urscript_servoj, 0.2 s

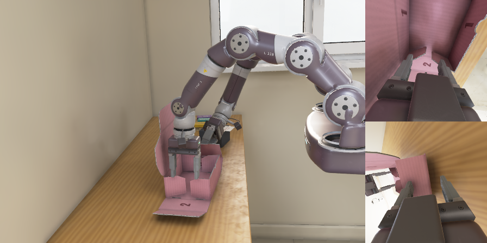R joints 21 44 35 75 71 52 -75, 519 -187 68, 29 69 -67, 4 -70 -71, 71. L joints -11 41 23 76 -2 38 -77, 520 105 83, 3 1 -100, -100 -2 -3, 67. Torso joints 754. Base. Camera 186 1190 554, 28 -93 -25, -96 -28 -6
servoj([0.3629, 0.7735, 0.6131, 1.3052, 1.2312, 0.9088, -1.3018]) # right
rq_move(61) # right
servoj([-0.1863, 0.7241, 0.3991, 1.3319, -0.0276, 0.6583, -1.3470]) # left
rq_move(73) # left
set_torso([0.754])
set_base([0.000, 0.000, 0.0000])

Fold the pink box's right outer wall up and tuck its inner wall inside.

servoj([0.3301, 0.7902, 0.6387, 1.2958, 1.3120, 0.9491, -1.3334]) # right
rq_move(75) # right
servoj([-0.1826, 0.7576, 0.3991, 1.3112, -0.0153, 0.6607, -1.3612]) # left
rq_move(71) # left
set_torso([0.753])
